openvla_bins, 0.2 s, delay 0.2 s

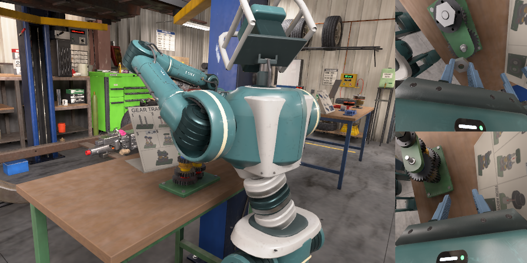R 8 12 1246, -44 87 -22, -72 -19 67, 51. L 31 16 1078, -4 97 22, -19 -23 96, 29. Base. Camera 1305, 4 -97 -22

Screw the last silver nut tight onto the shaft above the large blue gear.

128 128 128 128 128 128 119 117 131 127 128 128 128 43 128 128 128
